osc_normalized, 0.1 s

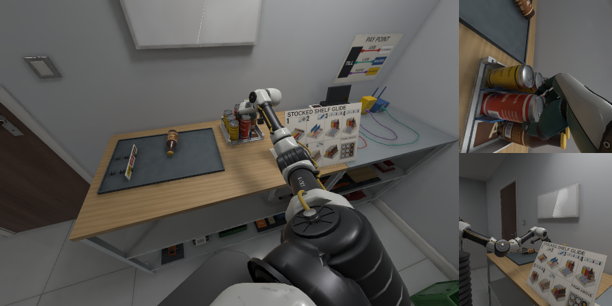R 575 -612 146, 31 -43 -85, 83 56 2, 34, tips 16 13 124, 17 79 126, 6 45 63, -10 43 56, -22 42 51. Base. Head -40 43. Camera 70 -59 602, 54 -47 -70, -64 -77 2

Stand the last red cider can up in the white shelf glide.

[0.000, 0.000, 0.000, 0.000, 0.000, 0.000, 0.58, -0.012, -0.100, 0.013, -0.006, 0.094, 0.019, 0.000, 0.000, 0.000, 0.000, 0.000, 0.000, 0.000, 0.000, 0.000, 0.000, 0.000, 0.000, 0.000, 0.000]
